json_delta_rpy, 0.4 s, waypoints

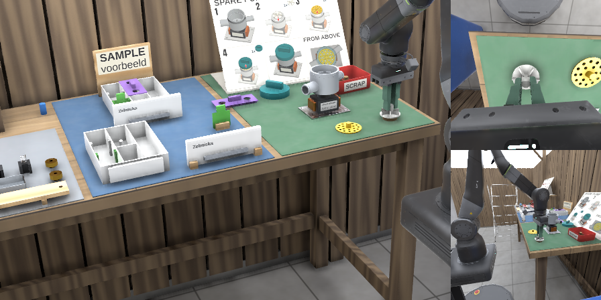R 456 -19 42, 0 0 -100, -11 99 0, 15. Base. Camera -1159 1039 850, 85 -30 -44, -35 -93 -5

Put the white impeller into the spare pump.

{"arm": {"position": {"x": 8.7, "y": 8.6, "z": 69.2}, "rotation": {"roll": 0.0, "pitch": -0.2, "yaw": 2.0}, "grip": 0.00}, "base": {"forward": 0.2, "left": -0.1, "turn_left": 0.0}}
